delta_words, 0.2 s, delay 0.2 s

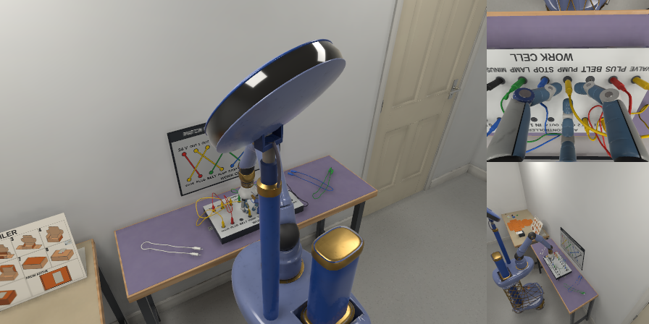R -32 1059 1134, 1 100 0, -100 1 8, 23, tips 0 -19 147, 17 10 147, -17 10 147. Base. Camera 1157, -3 57 82, 100 6 0

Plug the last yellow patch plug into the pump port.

R left 3 down 1 near 1 close 11t500505500i496497500m505497500 B500500500
